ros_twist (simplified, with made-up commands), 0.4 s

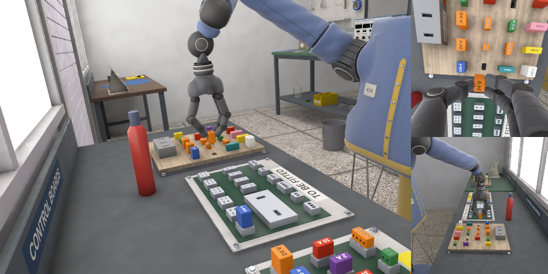R 705 -101 1047, 0 0 -100, -100 -6 0, 17, tips 0 -20 176, 15 19 178, -15 19 178. Base. Camera 932 837 1330, -21 -93 -30, -96 25 -11

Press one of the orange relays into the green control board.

twist: {linear: {x: 0.076, y: 0.159, z: -0.002}, angular: {x: 0.00, y: 0.01, z: 0.00}}
gripper: {position: 0.002}
thumb: {thumb_x: 0.000, thumb_y: 0.000, thumb_z: 0.000}
index: {index_x: 0.000, index_y: 0.000, index_z: 0.000}
middle: {middle_x: 0.000, middle_y: 0.000, middle_z: 0.000}
cmd_vel: {linear: {x: 0.000, y: 0.000}, angular: {z: 0.000}}
